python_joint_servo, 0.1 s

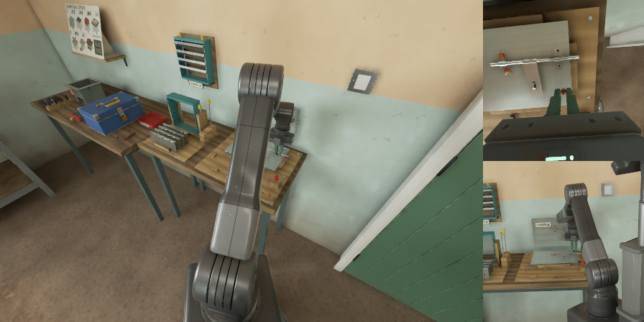R joints 21 56 62 0 63 18, 618 -286 77, -1 1 -100, -63 -78 0, 10. Torso joints 482. Base. Camera -85 -12 698, 73 -10 -68, -13 -99 0
arm.servo_j([0.370, 0.974, 1.080, 0.002, 1.094, 0.312])
arm.gripper.move(0.010)
torso.move(0.482)
base.move(0.000, 0.000, 0.000)

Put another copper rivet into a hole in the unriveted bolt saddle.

arm.servo_j([0.380, 1.060, 0.937, 0.002, 1.145, 0.302])
arm.gripper.move(0.000)
